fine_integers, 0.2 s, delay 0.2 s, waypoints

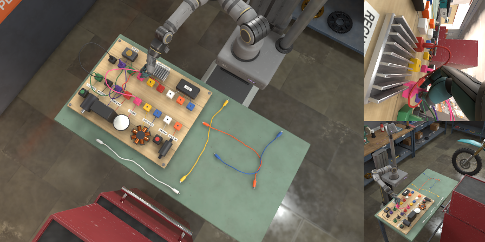R 459 -360 41, 49 -53 -69, 78 61 9, 0, tips 8 32 103, 13 50 106, 5 38 53. Base. Camera 787 75 1159, -20 -12 -97, -53 85 0
45866,-36016,4054,10713,20973,-3481,0,842,3224,10295,1301,5000,10603,520,3778,5278,0,0,0

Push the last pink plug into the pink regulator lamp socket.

45768,-36518,3326,7057,22338,-1846,0,1672,5952,8936,2019,1802,8811,517,3780,5270,-4,-6,-1
